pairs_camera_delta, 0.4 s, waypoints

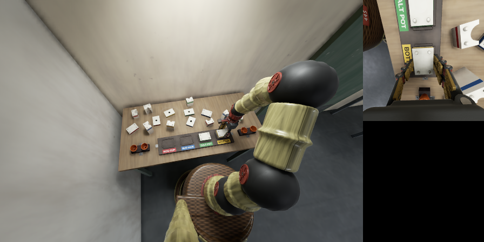R 316 84 912, -3 54 84, -16 -83 53, 57. Camera 1722, 0 -49 -87

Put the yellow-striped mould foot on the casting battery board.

position x=+1 y=+2 z=+6 grip=-8
